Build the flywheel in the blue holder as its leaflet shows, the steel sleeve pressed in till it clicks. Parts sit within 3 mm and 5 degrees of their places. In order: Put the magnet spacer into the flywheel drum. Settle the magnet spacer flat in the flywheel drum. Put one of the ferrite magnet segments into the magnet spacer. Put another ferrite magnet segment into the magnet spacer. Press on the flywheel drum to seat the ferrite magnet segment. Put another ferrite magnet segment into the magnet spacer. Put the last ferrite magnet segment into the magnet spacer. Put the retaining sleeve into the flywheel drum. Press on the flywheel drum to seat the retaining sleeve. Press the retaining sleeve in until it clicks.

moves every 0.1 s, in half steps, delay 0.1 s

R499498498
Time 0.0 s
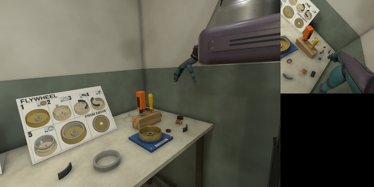C511 R568522454500600500420500560096t515488623i521606624m504606625r487607622l472604602e616395403

Rm500498500
Ri498500500m500481499r500489501l500498501
Ri496500500m500456485r500458494l502476507
Ri495500500m502445462r502437467l506446496
Rm502459456r503450448l507439468
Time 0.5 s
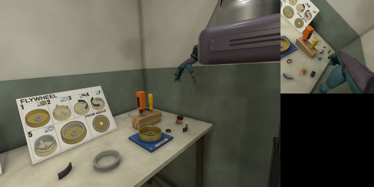C511 R568522454500600500420500560080t515488623i517606624m504561609r488562613l474576609e616395403

Ri498500500m502483469r502477457l505462455
Rl501489465
Rm500499494l500500486
Rt500501500i500499500m500500496r500501495l500501494
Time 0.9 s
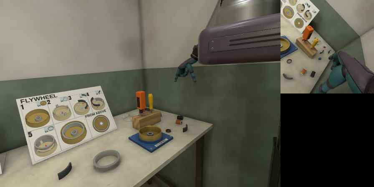C511 R568522454500600500420500560072t515488623i516605624m506544578r490539571l478538564e616395403

R499488498t500512501i500489501m500500497
R499470498t500514501i500488501
R501440497t500515501i500485501
R501412497t500513500i500486500
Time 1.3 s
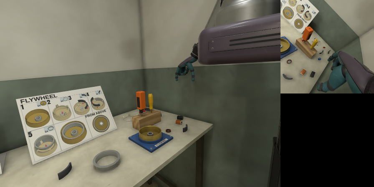C511 R568518455500600500420500560051t515502624i516592625m506544575r490540566l478539560e612390400

R501404497t500513500i500487500
R500414496t500513500i500488500
R500442496t500502500i500499500
Rt500511499i500489499m500500498r500500498l501500498
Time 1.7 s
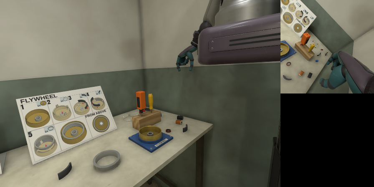C511 R569503454500600500420500560030t515515624i516577625m506544575r490540566l478539560e601379391

Rt500502500i500495500m500500499r500500499l501500500
Rt500503500r500500501
Rt500505499i500494499r500500501l500500501
Rt499500500i499500500m500500501
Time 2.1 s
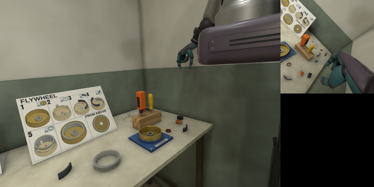C511 R569502454500600500420500560023t515520624i516571625m506544573r490540566l479539560e600378390

Rt500507499i500493499r500500499l500500499 B503503500
Rt500499501i500503501l500500499 B511511500
B523522500
B533531500
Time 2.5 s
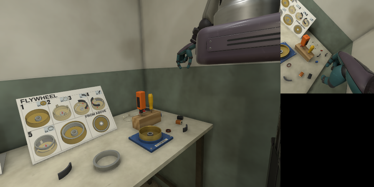C511 R564502453499600500420500560021t515522624i516571625m506544574r490540566l479539559e594378389

Rt500499500r500500501l500500501 B540538500
B543541500
B542540500
B538536500
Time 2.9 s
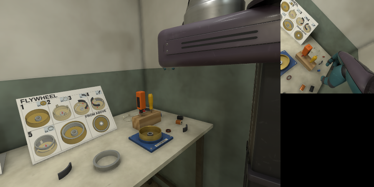C511 R538502451500600500420500560022t515521624i516572626m506544574r490540566l478539560e570378387

B531529500
B521520500
B510510500
hold
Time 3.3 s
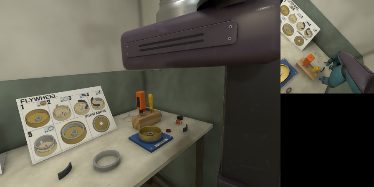C511 R524502449500600500420500560022t515521624i516572626m506544574r490540566l478539560e557378385

hold
hold
hold
hold
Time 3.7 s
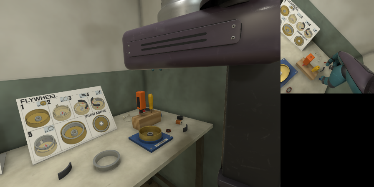C511 R526502449500600500420500560022t515521624i516572626m506544574r490540566l478539560e557379385

hold
hold
hold
R499502498
R499514498e500514500
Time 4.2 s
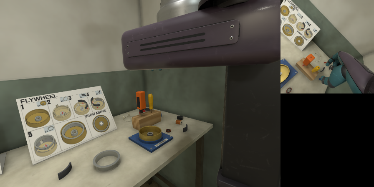C511 R525502449500600500420500560022t515521624i516572626m506544574r490540566l478539560e557379385

R499532498e500532500
R501548497e501548502
R501556497e503554503
R501554497e503554503
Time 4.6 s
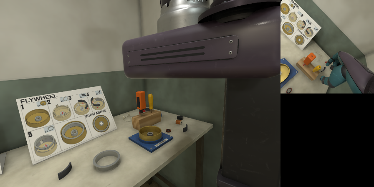C511 R525509449500600500420500560022t515521624i516572626m506544574r490540566l478539560e557386386

R500544500e497548497
R500526500e495530494
hold
hold
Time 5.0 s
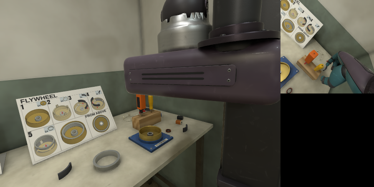C511 R525515449500600500420500560022t515521624i516572626m506544574r490540566l478539560e557392385

hold
hold
R489508509500504500500
R475516522500508500500
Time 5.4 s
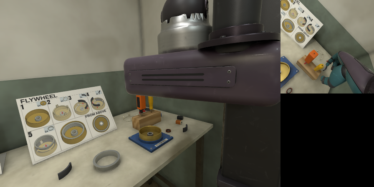C511 R525515450500600500420500561022t515521624i516572626m506544574r490540566l478539560e557392386

R454528543500514500500
R439538559500520500500
R427546571500526500500
R420550576502528499500
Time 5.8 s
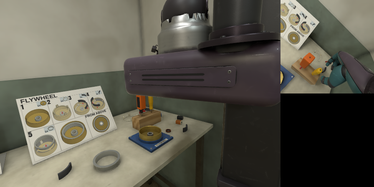C511 R515522459500600499428500569022t515521624i516572626m506544574r490540566l478539560e556398395

R416552577502528499500
R417552579502528499500
R415552580503528501500
R415552580503528501500
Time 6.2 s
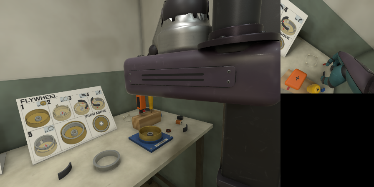C511 R503530471500600499438501579022t515521624i516572626m506544574r490540566l478539560e552406406

R417552579503528501500e438570567
R419554578502528499500e420568560
R422562575502528499500e423578557
R428572570502528499500e434590554
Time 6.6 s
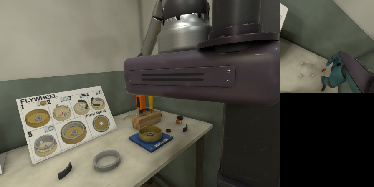C511 R486542487500600500454500589022t515521624i516572626m506544574r490540566l478539560e537421421

R441586560502528499500e449604552
R452598548502528499500e458614548
R467612533502528499500
R480616520503528501500
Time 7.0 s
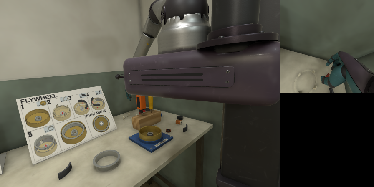C511 R477559496500600499470501595022t515521624i516572626m506544574r490540566l478539560e528440429

R491600509503524501500
R497574503503518501500
R500540500
R502518499
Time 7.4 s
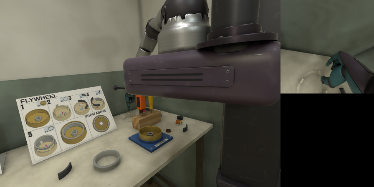C511 R475573497500600500482500598022t515521624i516572626m506544574r490540566l478539560e525453432

hold
hold
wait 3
R502496495
hold
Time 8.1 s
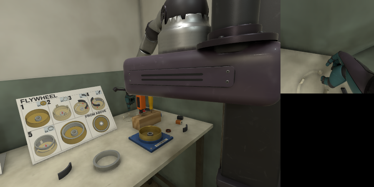C511 R476574498500600500482500598022t515521624i516572626m506544574r490540566l478539560e525454432

hold
hold
hold
R501516502t500506500i499494500
R500532504
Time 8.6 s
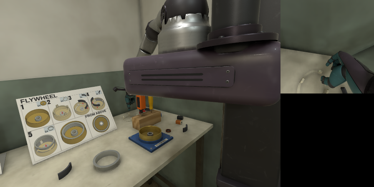C511 R476574497500600500482500598022t515521624i516572626m506544574r490540566l478539560e525454432

R499546503i500494500e495548504
R498546501t500505500i500493500
R499536498t500504500i501493500
R502522499500500500500t500504500i501493500
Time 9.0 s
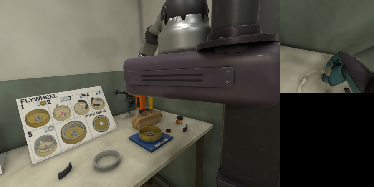C511 R476582498500600500482500598011t515528624i515564626m506544574r490540566l478539560e524462433

R502510499t500504500i501493500
R501504497t500505500i500493500
Rt500505500i501493500
Rt500505500i501494499
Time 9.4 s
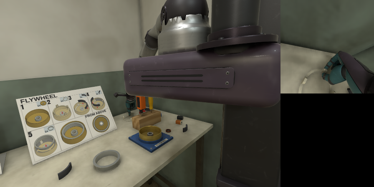C511 R476584498500600500482500598001t515533625i516556626m506544574r490540566l478539560e523463433

Rt500505500
R501494497t500504498i500495498r500500499l501500499
R501480497t501508497i501493498m500500497r500500497l501500497
R501458497
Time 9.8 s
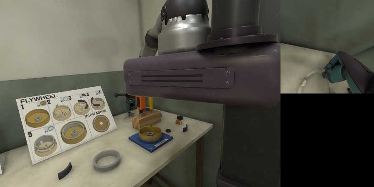C511 R476584498500600500482500598000t515534625i517551625m506544574r490540566l479539559e524463433

R499426492i501495499m500500497r500500497l501500497
R498402481t501508498m500500497r500500497l500500497e517412490
R493394455
R489402428m500500497r500500497l500501498
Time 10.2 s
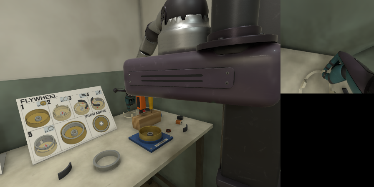C511 R475571496500600500482500598000t515534625i517551626m506544570r490540562l479539555e526449431

R481428401500494500500
R478456385499490498500m500500497r500501498l500501499e519440483
R477480376497476499500e524464489
R478492378497466499500e530478493
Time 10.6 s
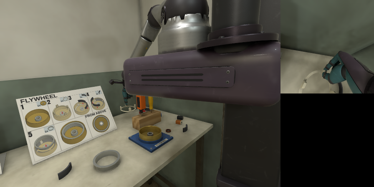C511 R472560482500600501479499598000t515533625i517551625m506544567r490540560l479540554e528438428

R479498380497458499500r500501499l500501499
R477498381498454501500
R477498381498454501500
R479500380498454501500e524502500
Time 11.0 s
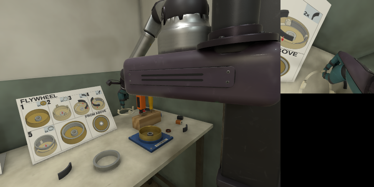C511 R469559461501600500457500591000t515533625i517551625m506544566r490541559l478541553e533435427

R485500379497454499500e522506501
R497500381497454499500e529506500
R516498385497454499500e539504498
R536498389497454499500t502509498i500496499e553504496
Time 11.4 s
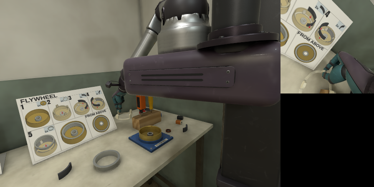C511 R466559438502600499431502573000t515533625i517551625m506544566r490541558l478541553e539436427

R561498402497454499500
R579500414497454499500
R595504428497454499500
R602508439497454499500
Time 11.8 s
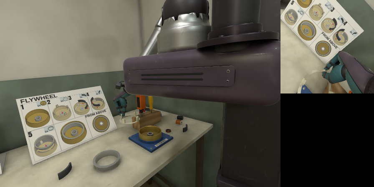C511 R477559421503600499414503551000t516535625i516553626m506544566r490541558l478541553e554435425

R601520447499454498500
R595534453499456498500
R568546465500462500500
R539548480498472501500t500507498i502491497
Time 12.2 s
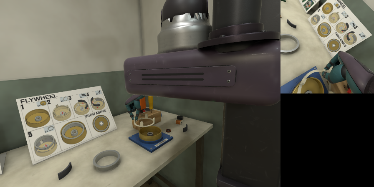C511 R494563412504600500403504525000t516538624i517550625m506544566r490541558l478541553e571440420

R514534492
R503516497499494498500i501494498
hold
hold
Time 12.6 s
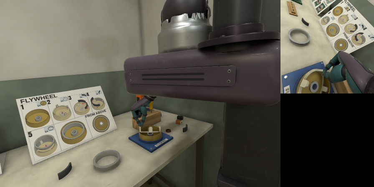C511 R497568411503600499401504516000t516538624i517549625m506544566r490541558l478541553e573444420

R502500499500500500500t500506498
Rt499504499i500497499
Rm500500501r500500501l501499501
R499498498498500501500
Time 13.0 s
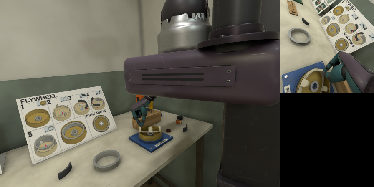C511 R497568411504600499401504516000t515538624i517549625m506544566r490541558l478541553e573444420

R498500501488496503500t500500499i500502500m500500503r500500502l501499502
R499500503476492506500t500494500i499510501m500500505r500498503l500499504
R501502506467488510500t500490501i498519502m500500506r500497504
R502502505464488512500i498516500m500500505r500498503l500500503
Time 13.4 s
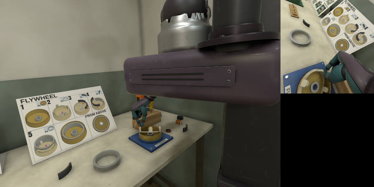C511 R497568411502600491401503512000t515535624i517552626m506544570r490540561l479540556e576446419

R502502504464488512500t500495500m500500503r500500502l500500502e524538494
R500502504467488510500
R499506503477492508500r500501501l500500501
R497510499r500501501
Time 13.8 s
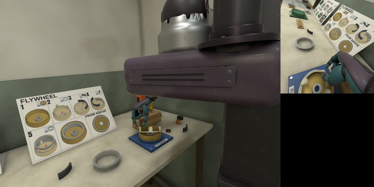C511 R497569411497596472400499506011t515528624i515565625m506544574r490539564l478540558e579451418

R500514496r500501501
R500516496r500501501
R500516496
R500514496
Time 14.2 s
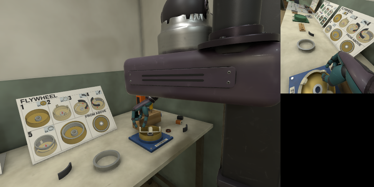C511 R497571411496594467400497504012t515528624i515566625m506544574r491540565l478540559e580456419

R500510496
hold
hold
hold
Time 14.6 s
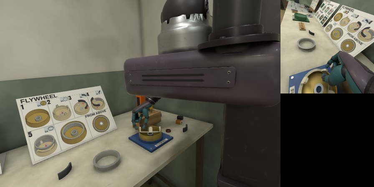C511 R497573410496594467400497504012t515528624i515566625m506544574r491541566l478540559e580457419

Rt500504500i500496500
hold
Rt500504500i500496500
Rt500503500i501496500
Rt500503500i501496500
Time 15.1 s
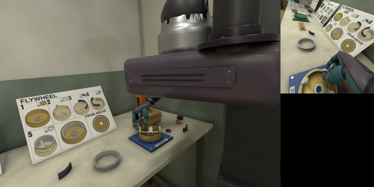C511 R497573410496594467400497504005t515533624i516561625m506544574r491541566l478540559e580457419

Rt499503500i500496500
Rt500504500i500496500
Rt500504500i500496500
Rt500504500i501495500
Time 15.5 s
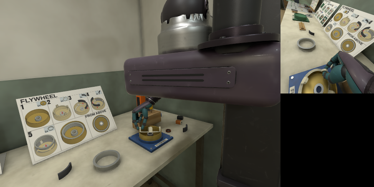C511 R497573410496594467400497504000t515536624i516557626m506544574r491541566l478540559e580457419

Rt500501500i500499500
Rt501504498i501495498m500500499r500500499l501500499
Rt501506498i501494497m500500497r500500497l501500498
Rt500507498i501493498
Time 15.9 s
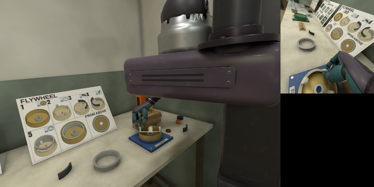C511 R497573410496594467400497504000t515537624i516555625m506544573r491541564l479540558e580457419

R499496498510502498500m500500497r499500497l500500498
R498492496520504495500m500500497r499500497l500500498
R500488496525506493500t501506498m500500497l500500498
R500490496527508492500m500500497r500501497l500500498
